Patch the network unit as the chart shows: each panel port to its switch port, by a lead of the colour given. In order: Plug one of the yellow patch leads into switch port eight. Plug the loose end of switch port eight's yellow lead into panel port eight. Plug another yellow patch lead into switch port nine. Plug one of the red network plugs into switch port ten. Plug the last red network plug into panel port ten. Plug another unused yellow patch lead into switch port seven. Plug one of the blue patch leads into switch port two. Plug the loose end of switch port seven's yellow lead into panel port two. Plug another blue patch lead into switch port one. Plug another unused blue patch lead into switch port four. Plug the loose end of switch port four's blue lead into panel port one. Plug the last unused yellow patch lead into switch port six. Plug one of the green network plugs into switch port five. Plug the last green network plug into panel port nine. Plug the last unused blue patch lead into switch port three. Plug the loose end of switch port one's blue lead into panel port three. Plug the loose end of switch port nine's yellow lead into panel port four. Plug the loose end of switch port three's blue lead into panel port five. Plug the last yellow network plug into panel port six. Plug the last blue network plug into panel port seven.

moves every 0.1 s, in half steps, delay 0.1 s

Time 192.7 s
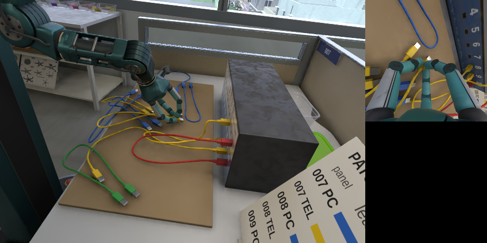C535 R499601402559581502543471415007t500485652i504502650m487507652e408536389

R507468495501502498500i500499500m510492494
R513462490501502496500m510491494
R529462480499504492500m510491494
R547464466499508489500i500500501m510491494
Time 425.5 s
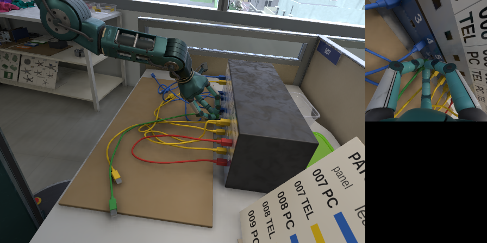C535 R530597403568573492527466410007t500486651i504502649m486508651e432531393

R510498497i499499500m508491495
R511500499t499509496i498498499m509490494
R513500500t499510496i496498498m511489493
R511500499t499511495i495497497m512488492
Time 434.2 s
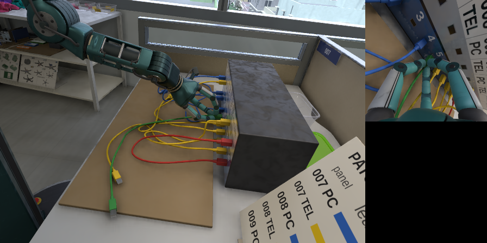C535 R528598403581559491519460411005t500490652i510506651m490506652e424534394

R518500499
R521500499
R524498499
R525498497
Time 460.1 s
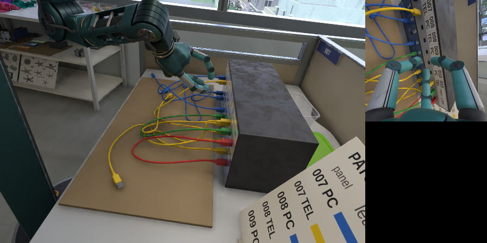C535 R518568401577560523557453432024t500480653i518510653m482510652e424535403

R501492608494460501500
R501496608493460502500
R497500607493460502500
R496502609494460501500
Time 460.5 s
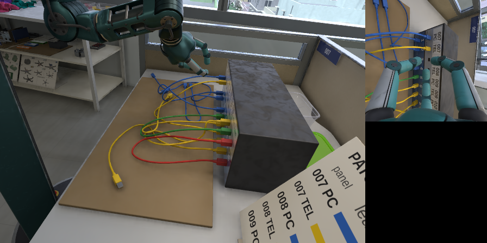C535 R518567425567562541574451454024t500480653i518510653m482510652e429535404

R491502608493458499500
R490504607490458500500
R485520600489458504500
R479542588488458509500
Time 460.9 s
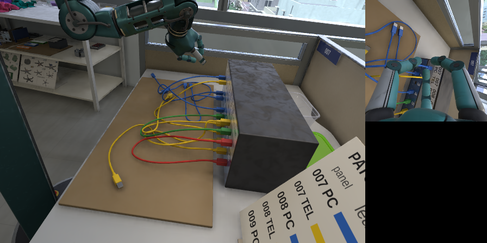C535 R516568449552565555584449481024t500480653i518510653m482510652e436534407

R472568555488464519500
R467586522487472526500
R467578500490482525500
R472558491494490521500
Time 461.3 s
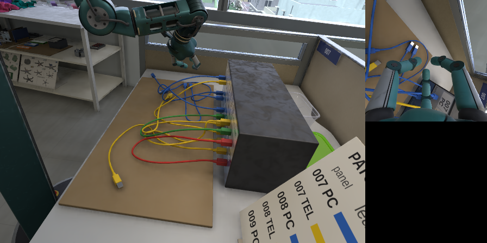C535 R509582462528575559591459508024t500480653i518510653m482510652e445532412

R482536491497496513500
R489518494498498506500
R497508498
R498502499499500502500
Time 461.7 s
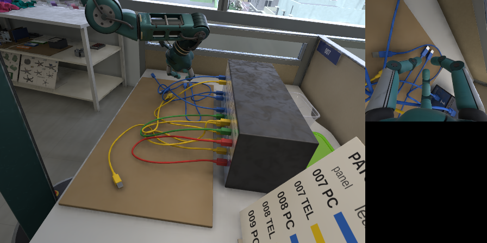C535 R505591460517579558594469514024t500480653i518510653m482510652e448531412

hold
hold
hold
R504518514500486500500t500496500i504502500m496502500
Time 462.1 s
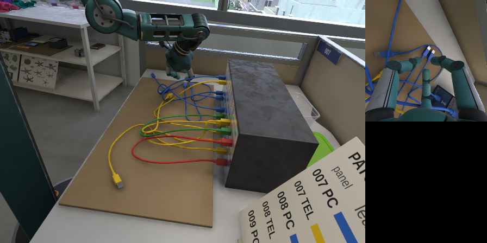C535 R504591460517580558594470514024t500480653i518510653m482510652e448531412

R507538526502474501500
R506546531502480501500
R506544528
R504536521
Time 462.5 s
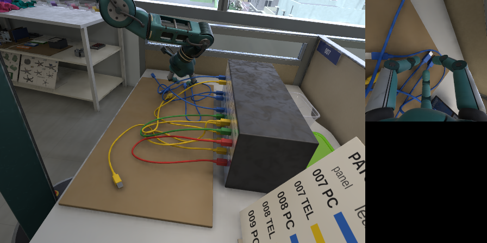C535 R505599465509579560592470526032t500476653i521512653m479512652e456527416

R501526511
R502514504
R507504501
R516500500
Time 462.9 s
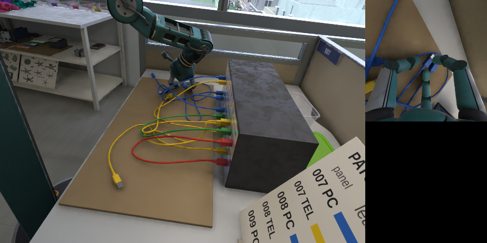C535 R506603468509579560592470526033t500476653i522512653m479512652e460525418

R524500499
R518500499
R504500501
R493500505
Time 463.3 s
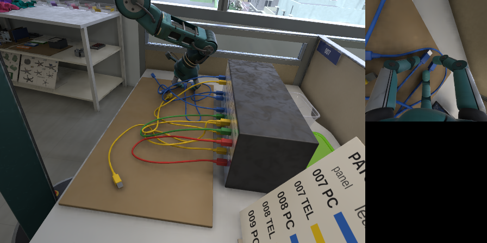C535 R510603467509579560592470526033t500476653i522512653m479512652e465522419

R487500507
R489502511
R494504513t500504500i497498500m502499501
R500506510t500503499i497498499m502499499
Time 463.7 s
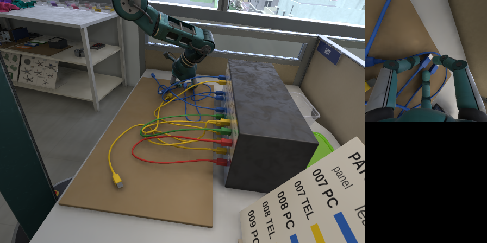C535 R508604469509580560592470526033t500476653i522512653m479512652e463523420

R501508506t500507498i492495497m508496497
R500508503t500510496i487492494m513492494
R502510501t500511495i486492493m514492493
Rt500508496m510494495
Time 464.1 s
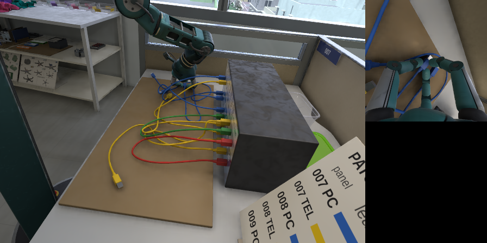C535 R507605470509580560592470526013t500484650i511506649m486508650e464522421

R503504500498500499500t500501500i502501501m502499499
Rt500500501i507504504m501499500
Rt500503500i503502503m505497498
Rt500507498i495497498m511494495
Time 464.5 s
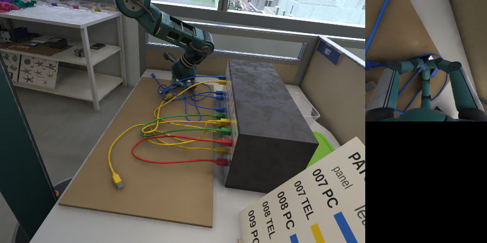C535 R507605470509580560592470526013t500485650i511506649m486508650e465521421

Rt500507497i492495495
R502506501t500508497i493496496m512493494
Ri496498499
R502508501i498499500
hold
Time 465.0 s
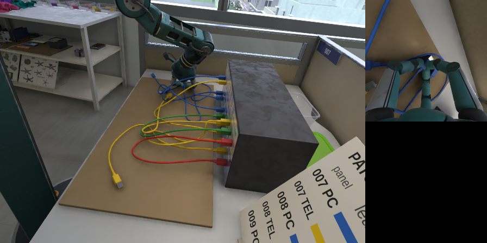C535 R507605470509580560592470526008t500485651i506504647m487508650e465521421

hold
R503502502
R503498502
R503492502t500509496m512492493
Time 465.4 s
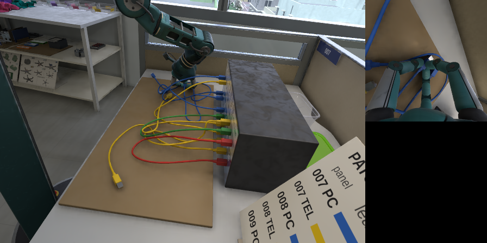C535 R507605470509580560592470526008t500485651i506503647m487508650e465522421

R502488501
R500486500t500506498i504503503m508494496
R500484500m508494496
R502482501t500506497m508494496
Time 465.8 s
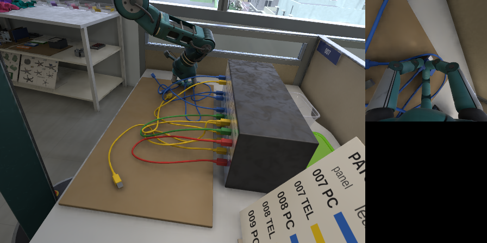C535 R508603471509580559592470526008t500485651i506503647m487508650e463523421

R500478503t500504498i501500500m505496497
R496472505502502501500t500503499i501500500m504497498
R491466508503504500500m504497498
R482462514505508497500m504497498
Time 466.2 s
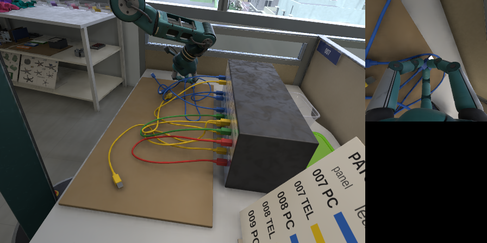C535 R508598471509580560592470525011t500485652i509505649m486508651e460524420

R469460514508514496500t500503498m504497498
R457464497514526496500t500504497m505496497
R448470472519536495500t500505497i498499498m506495496
R457474438519544495500t500506497i496498498m508494496
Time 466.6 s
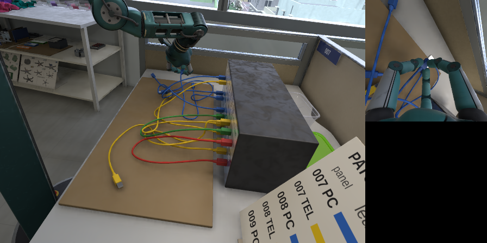C535 R502590473518576562593467513012t500484651i510506650m486508651e447531415

R473476415518550496500t500507497i496498498m509494495
R487476413511554499500t500509496i496498498m510493494
R493474425504554498500t500510495i496498498m511492493
R498474432500556497500m512491493
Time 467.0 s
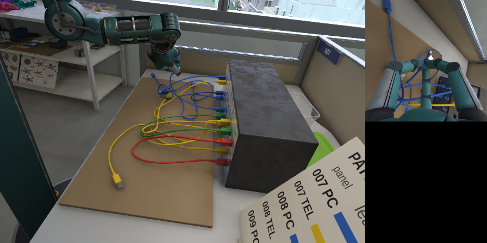C535 R496584457542568560591465476009t500485651i507504648m487508650e423535406

R500476432498556496500i498499499m512491492
R503482428497554498500i499500500m512491493
R505490425497554498500t499510495m512491492
R518498425498556499500t499506497i504503502m507493495
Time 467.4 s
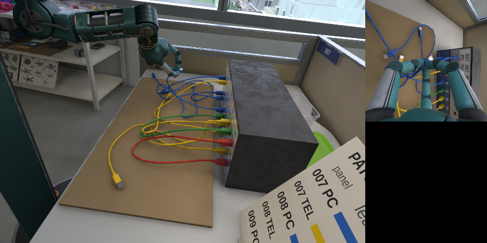C535 R497579442563568538573463443008t500485651i506503647m487508650e408535404

R532506431498556499500t499507497m508493495
R552520437497552498500t499507497m508492495
R570536450497548498500t499507497i501501501m509492495
R585548480501540498500t499508496i495497497m510492494
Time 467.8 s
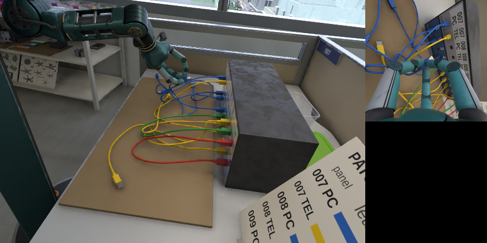C535 R504580426573567509545462419011t500485651i509505649m487508650e404534404

R585556508503530500500t499509496i493496496m512491493
R570556515503518500500m512491492
R547548509501508498500m512491492
R525532504500502500500t500510496i498499499m512493494
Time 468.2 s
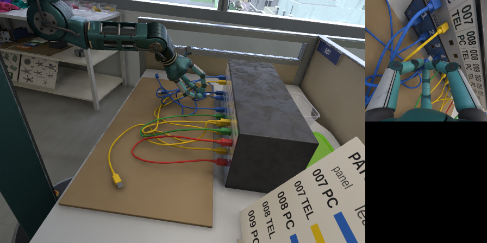C535 R521591424574567492524463410006t500485651i504502646m487508650e418536405

R512518501500500500500t500508497i500500501m510494496
R504508501t500506497i502501502m508496497
Rt500505498i504502503m506496497
Rt500504499i505503503m505497498
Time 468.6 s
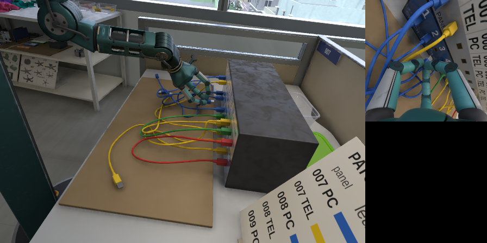C535 R524596424574567491523463410006t500486651i504502646m486508651e422536405

Ri503502502
Rm506497498
Rt500505498
hold
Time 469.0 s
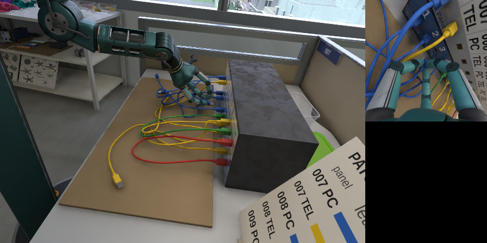C535 R525596424574567491523463410010t500485652i508504649m486508652e423536405

R501500498498500499500
R504502498497500490500
R506504499498500483500
R507504501497498478500
